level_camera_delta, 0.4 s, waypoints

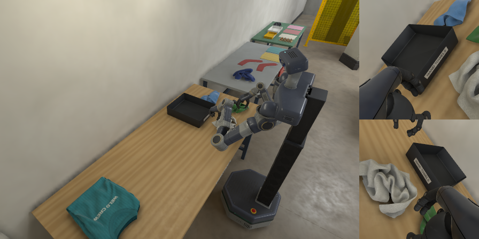R 543 1037 1408, 0 100 0, -100 0 6, 41, tips 15 19 125, 23 74 126, 7 75 125, -10 40 67, -21 39 59. L 285 1022 1248, 0 100 -1, 54 0 -84, 36, tips 15 -22 124, 24 -73 125, 6 -73 125, -10 -40 66, -21 -39 59. Base. Camera 1987, 0 64 77, 100 0 0

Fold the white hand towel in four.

R485528467500493499498t500501500i500500500m499499500r500500500l500500499 L516543563501502500497t500497500i500501500m500501500r500500500l500500500 B500500500
